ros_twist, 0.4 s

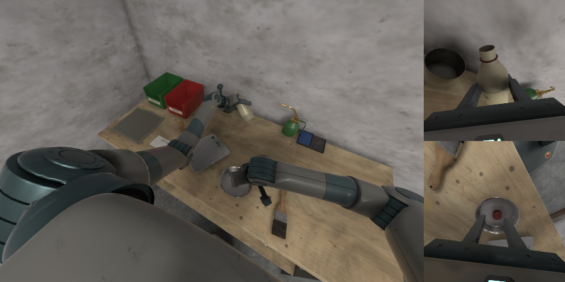R 424 82 80, 22 21 -95, -68 73 0, 52. L 871 264 92, 75 -43 -50, 10 -67 74, 65. Camera 121 41 724, 52 32 -79, 52 -85 0

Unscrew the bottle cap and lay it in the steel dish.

right_twist: {linear: {x: 0.070, y: -0.122, z: 0.181}, angular: {x: 0.00, y: 0.00, z: 0.00}}
right_gripper: {position: 0.052}
left_twist: {linear: {x: 0.011, y: 0.002, z: -0.023}, angular: {x: -0.42, y: 0.31, z: 0.35}}
left_gripper: {position: 0.060}
